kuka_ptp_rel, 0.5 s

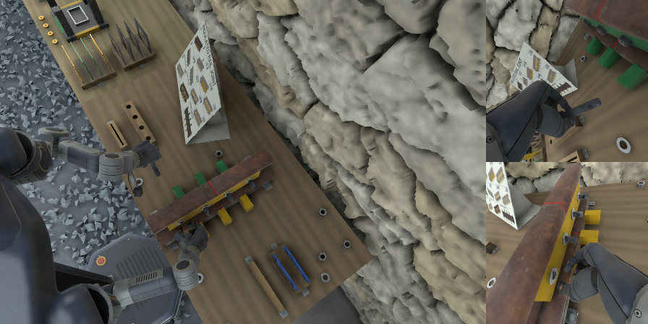R joints 55 -20 -40 110 30 -79 0, 359 -56 90, -19 71 -68, 97 1 -26, 10, tips 15 29 124, 15 65 125, 7 43 74, -10 41 66, -21 39 59. L joints 71 37 -111 129 -6 -101 40, 370 210 171, 0 36 -93, -100 0 0, 3, tips 15 -35 124, 16 -60 125, 7 -45 63, -10 -43 56, -22 -42 51. Torso joints 668. Base. Camera 321 -341 1286, 27 30 -91, 83 -55 7

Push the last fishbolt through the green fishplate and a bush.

R: GRIP(9.5)
L: PTP_REL {A1 -13.64, A2 -12.18, A3 9.96, A4 0.66, A5 -1.48, A6 -2.19, A7 4.33}
L: GRIP(0.0)
